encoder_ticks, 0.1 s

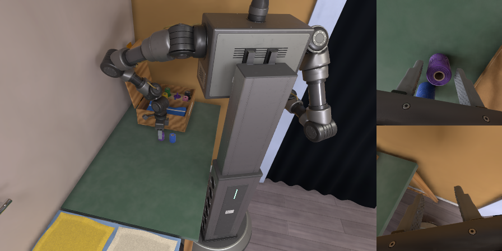R joints -33 14 -3 133 -13 -54 16, 340 -248 188, 69 13 -72, 20 -98 2, 50. L joints 52 51 -123 113 -33 -43 -146, 234 335 44, 0 0 -100, 98 -20 0, 53. Torso joints 941. Base. Camera -757 387 969, 74 -16 -65, -16 -99 6
1677,2207,2016,3566,1898,1432,2231,50,2637,2628,646,3331,1677,1555,385,53,941,0,0,2048

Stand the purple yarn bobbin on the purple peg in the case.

1677,2207,2016,3566,1898,1432,2231,50,2638,2629,646,3333,1676,1554,385,29,941,0,0,2048
